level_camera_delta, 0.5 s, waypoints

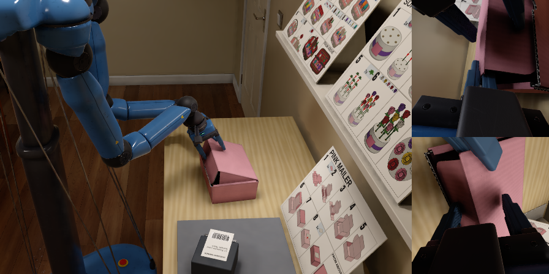R 41 923 1350, 44 90 7, 88 -44 15, 70. L 51 923 1424, 72 30 -63, -40 92 -2, 7. Base. Camera 1049, 1 54 84, 100 -1 0

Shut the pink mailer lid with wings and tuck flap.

R475503496497500521514 L497506500501500495525 B500500500
